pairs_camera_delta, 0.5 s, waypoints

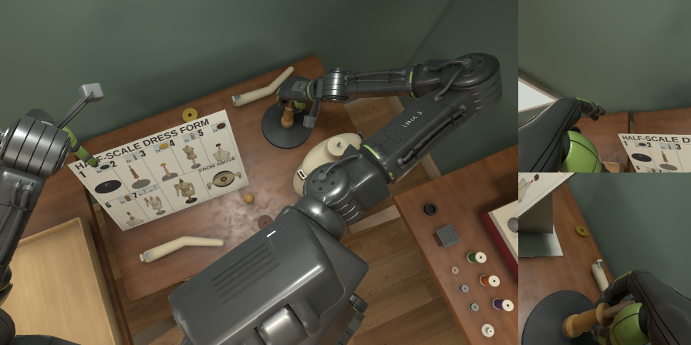R 92 -196 1053, 2 24 97, -87 -47 14, 18, tips 16 30 124, 24 63 126, 6 63 124, -10 43 56, -22 42 51. L -354 -54 658, 1 26 97, 79 59 -17, 96, tips 15 12 123, 23 -106 124, 6 -106 125, -10 -40 66, -21 -39 59. Base. Camera 1109, -1 -26 -97

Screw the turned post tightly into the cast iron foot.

R: position x=+0 y=+0 z=+0 rotation rx=+0.0 ry=-0.6 rz=-3.0 grip=+7 thumb thumb_x=+0 thumb_y=-4 thumb_z=+0 index index_x=+0 index_y=+4 index_z=+0 middle middle_x=+0 middle_y=+4 middle_z=+0 ring ring_x=+0 ring_y=+0 ring_z=+0 little little_x=+1 little_y=-1 little_z=+1 | L: position x=-1 y=+0 z=+0 rotation rx=+0.0 ry=+0.0 rz=+0.0 thumb thumb_x=+0 thumb_y=+0 thumb_z=+0 index index_x=+0 index_y=+0 index_z=+0 middle middle_x=+0 middle_y=+0 middle_z=+0 ring ring_x=+0 ring_y=-1 ring_z=+0 little little_x=+1 little_y=+0 little_z=+0 | base forward=+0 left=+0 turn_left=+0.0
